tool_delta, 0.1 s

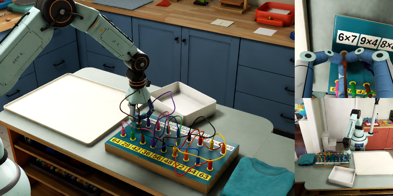R -49 816 1282, 1 100 1, 58 0 -81, 8, tips 0 -10 130, 12 5 131, -12 4 131. Base. Camera 1669, -1 49 87, 100 2 0

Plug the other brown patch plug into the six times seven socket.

R499500501500500500497t500515489i477488477m525489478 B500500500
